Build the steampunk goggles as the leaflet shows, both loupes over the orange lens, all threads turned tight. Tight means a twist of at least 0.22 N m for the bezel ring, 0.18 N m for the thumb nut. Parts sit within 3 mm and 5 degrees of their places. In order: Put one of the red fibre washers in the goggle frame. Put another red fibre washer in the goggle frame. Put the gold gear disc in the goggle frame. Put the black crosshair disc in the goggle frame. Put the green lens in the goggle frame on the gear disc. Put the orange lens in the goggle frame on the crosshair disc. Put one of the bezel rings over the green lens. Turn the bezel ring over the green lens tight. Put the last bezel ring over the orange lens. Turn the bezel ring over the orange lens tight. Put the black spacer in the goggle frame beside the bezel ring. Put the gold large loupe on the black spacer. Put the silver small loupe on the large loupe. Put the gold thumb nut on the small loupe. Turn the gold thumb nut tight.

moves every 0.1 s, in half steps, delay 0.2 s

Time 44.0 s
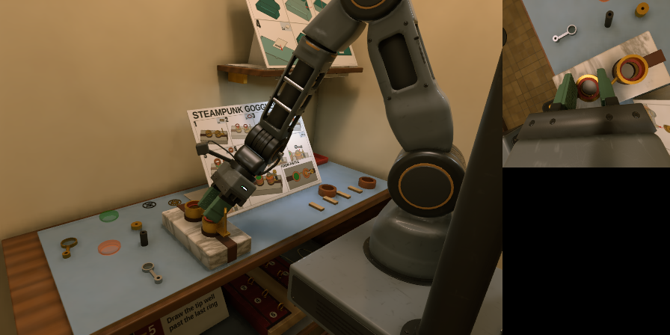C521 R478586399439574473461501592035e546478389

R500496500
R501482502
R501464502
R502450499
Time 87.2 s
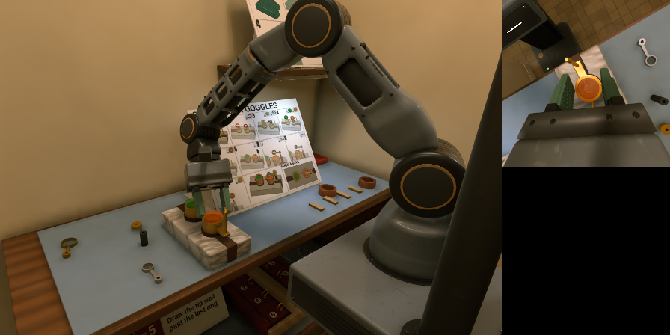C521 R482585397523576439406501466045e527492397

R501502502
hold
R498504501500506500500
R498504501500514500500
R497504499500522500500
R497504499500528500500
R498504501500524500500
hold
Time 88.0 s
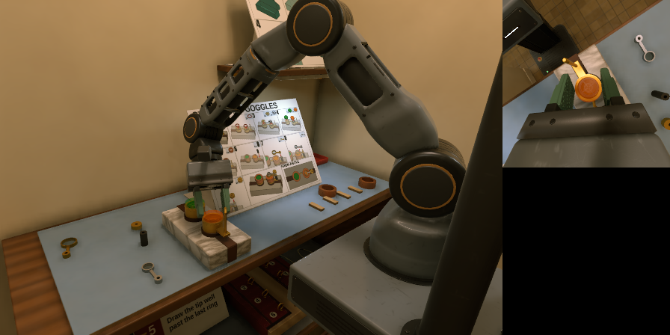C521 R482585397516576437403501477045e528490398

hold
hold
R500504500500504500500
R500504500500506500500
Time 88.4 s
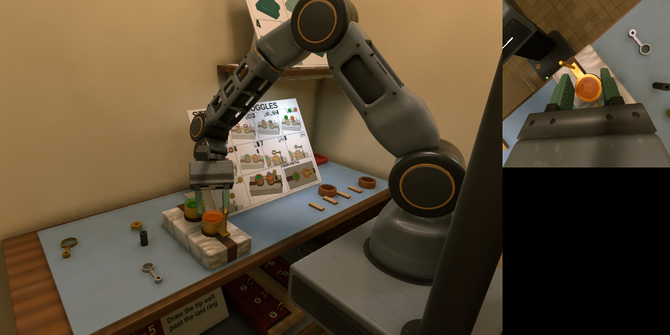C521 R481585397511576436401501484045e529490398

R500504500500508500500
R500504500500508500500
R500504500500508500500
R500504500500506500500
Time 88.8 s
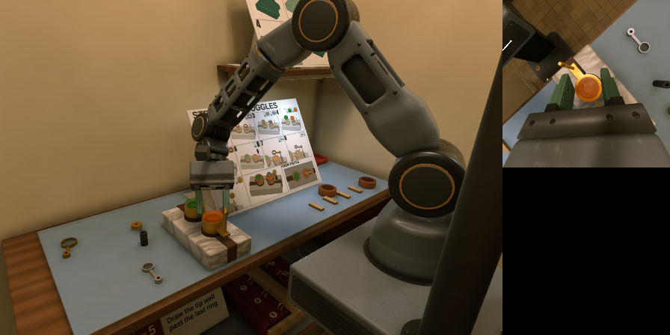C521 R481585397508576436401501489045e530489398

R500504500500506500500
R500504500500508500500
R498504501500508500500
R498504501500508500500
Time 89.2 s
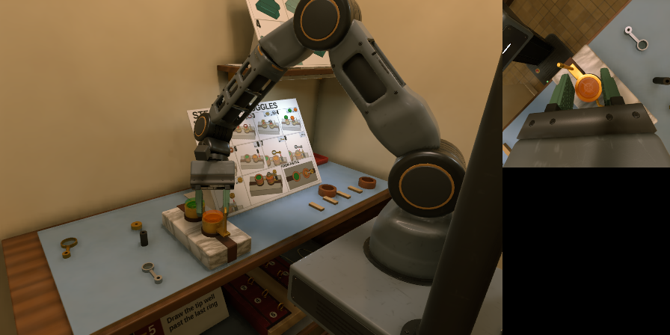C521 R481585397505576436400501494045e531489398

R500504500500508500500
R500504500500506500500
R500504500500504500500
hold
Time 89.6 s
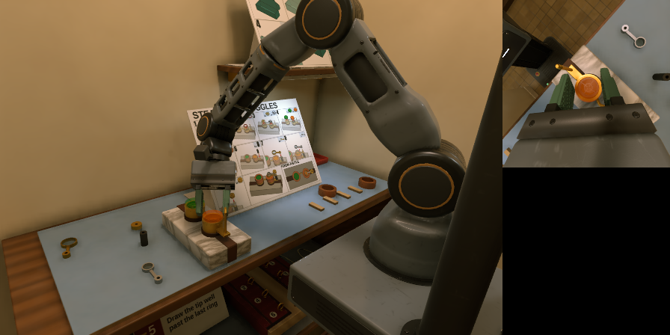C521 R481585397502576435400501498045e531488398

hold
R500474500
R501448502501502502500
R509444511505514515500
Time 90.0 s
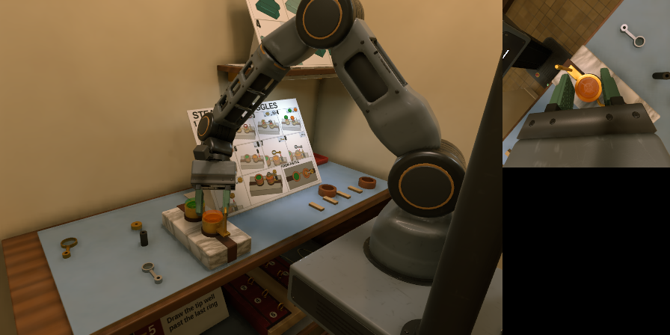C521 R481584397501576435400501499045e532488398

R521464521508526527500
R538486535511536534500
R556506545514536531500
R572536548508520512500
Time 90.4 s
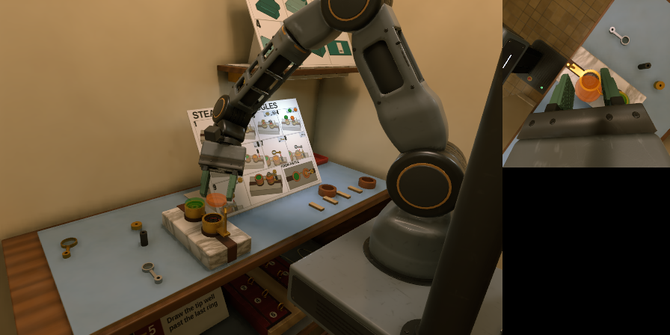C521 R486576402474578443404481518045e545479394

R581564549497502493500
R570578543489484476500
R555578534486476469500
R538568525489478470500
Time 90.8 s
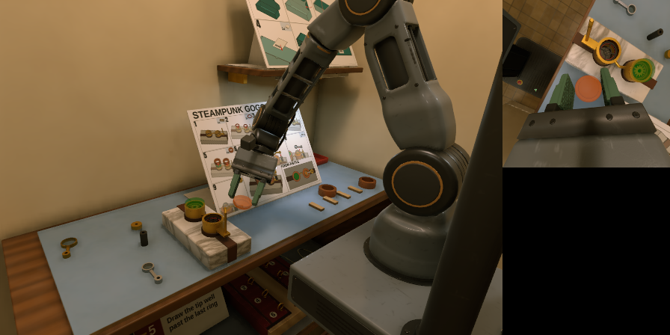C521 R500587411475578442403484520045e547481401

R525558517492484477500
R513542509497492488500
R505530502
R500516500
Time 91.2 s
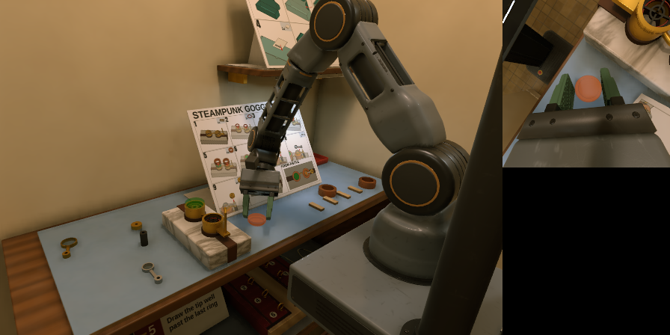C521 R506599414494576435400500509045e539490411

R500508500
hold
R500502500
hold
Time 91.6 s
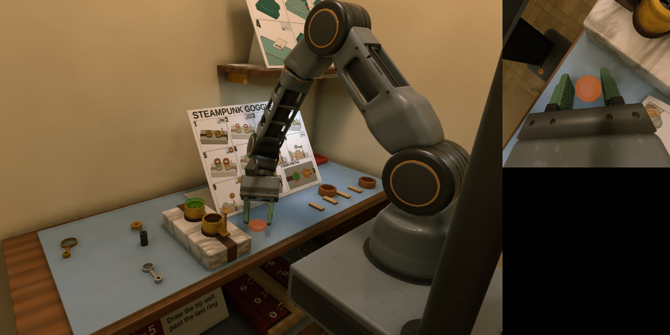C521 R506601414494576435400501509045e539492412

hold
R500504500
R500508500
R500508500
hold
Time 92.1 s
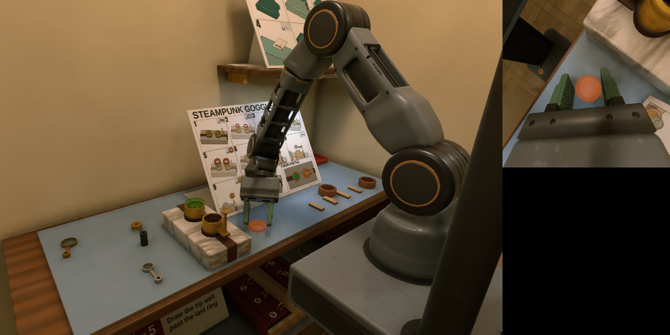C521 R506602414495576435400501509045e538492413

hold
R500502500500500500510
R500502500500500500507
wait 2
R500492500
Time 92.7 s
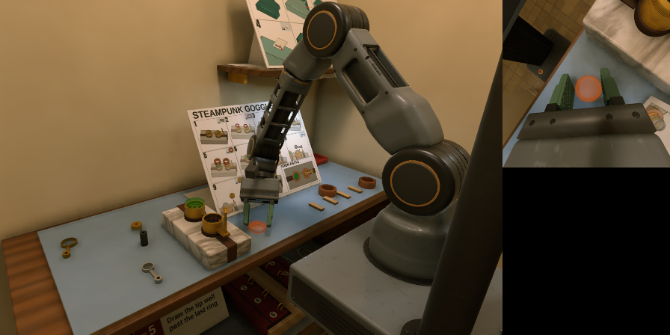C521 R506602414494576435400501509051e538493413

R500474500
R490458498504500509500
R475448494513500525500
R461442491522498538500
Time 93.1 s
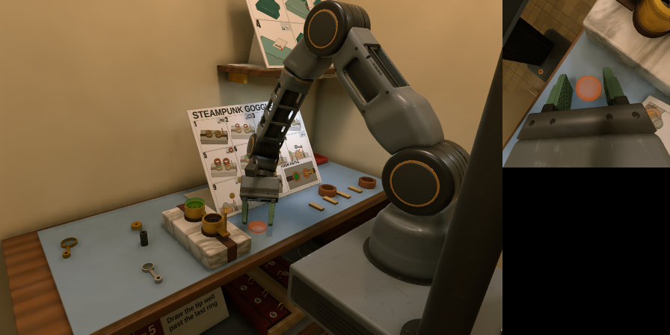C521 R506599414494576435400500509052e540489411

R449440488531494549500
R439442482533478553500
R432442472529454550500
R436454465519438537500
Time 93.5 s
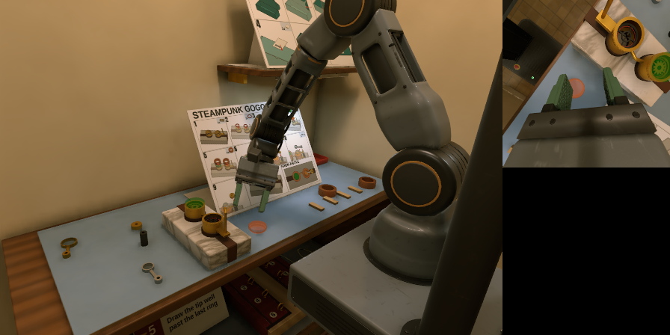C521 R497587412473582449405470503052e548480398

R450474463506430517500
R468494468496432500500
R481504478492436488500
R492510486494442481500
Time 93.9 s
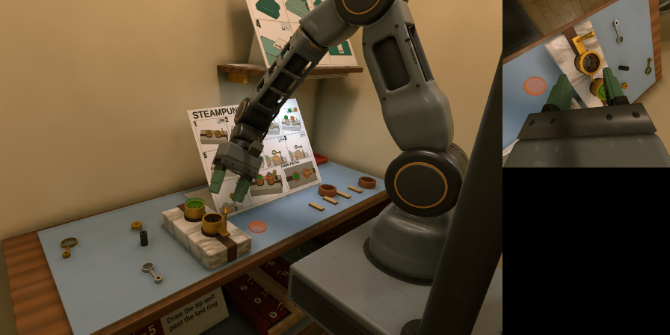C521 R485579405478581446422452459052e542481396

R499514494495450478500
R504518498496462477500
R503520503498472481500
R503522503500482489500
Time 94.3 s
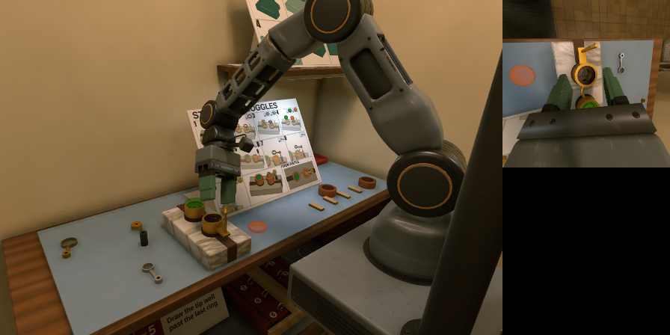C521 R484582403512579440438458434052e531489399

R501522502500492496500
R500518500
R500512500
R500506500
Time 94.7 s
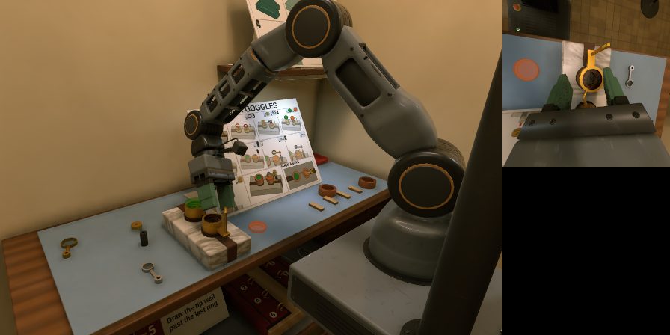C521 R484586404524577441443463427052e527493400

hold
hold
hold
hold
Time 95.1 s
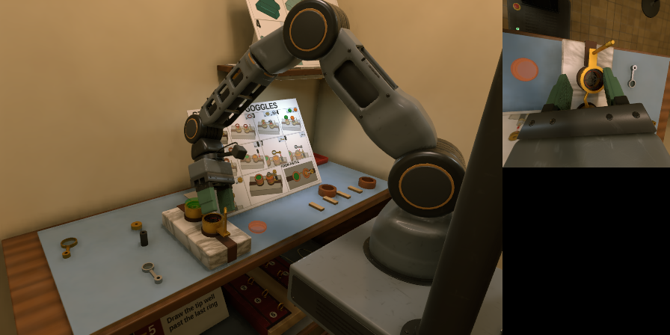C521 R484587404524577441443463427052e527493400

hold
hold
hold
R500500500500500500481
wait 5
R503504501
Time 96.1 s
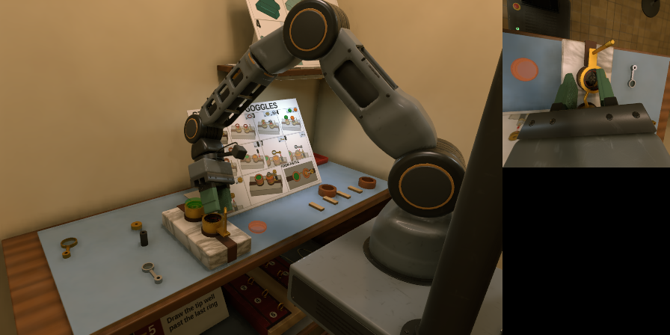C521 R484587404524577441443463427033e527493400

R503508501
R501512502
R500512500
R500510500
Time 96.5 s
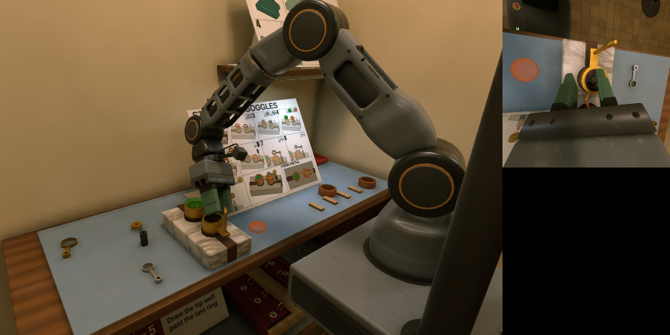C521 R484589404524577441443463427033e526494401

R500506500
hold
hold
hold
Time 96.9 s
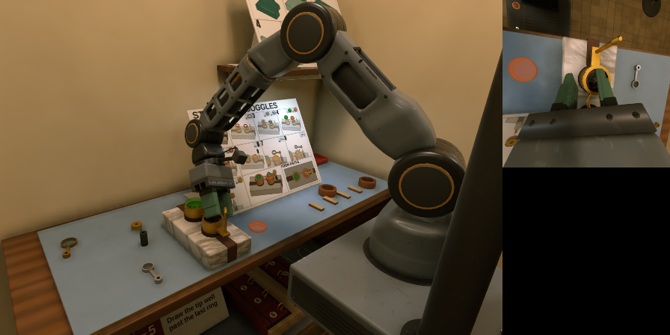C521 R484590404524577441443463427033e525494401

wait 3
R502500499500508500500
R504502498500516500500
R504502498500520500500
R501500497500520500500
R501498497500522500500
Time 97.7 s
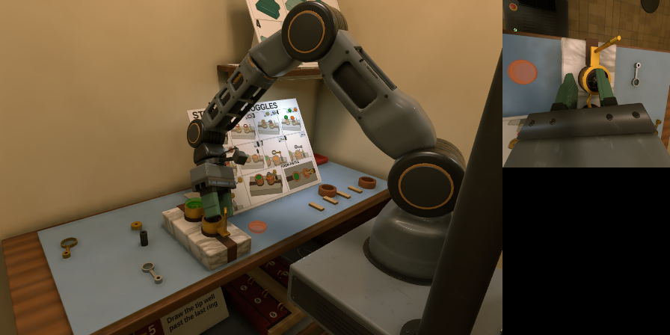C521 R485590403520577440437463432033e527493401

R501500497500520500500
R502500499500518500500
R502500499500514500500
R502500499500508500500
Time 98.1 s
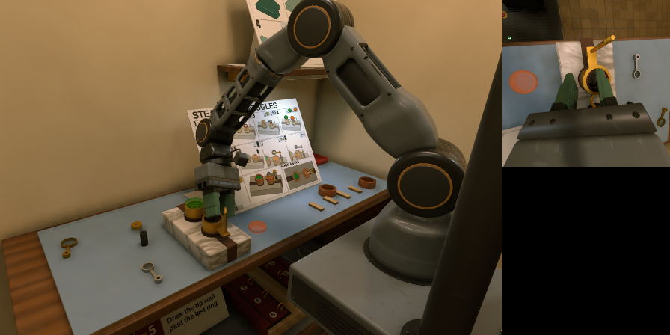C521 R485590403510577437427463443033e529491401

hold
hold
hold
hold
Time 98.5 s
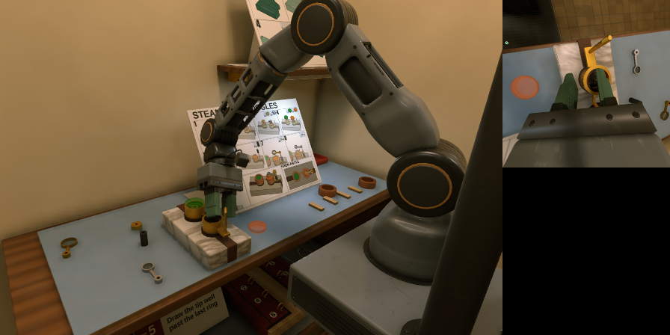C521 R485590403508577437425463445033e530491401

R499500498500508500500
R501500497500516500500
R502500499500516500500
R502500499500512500500
hold
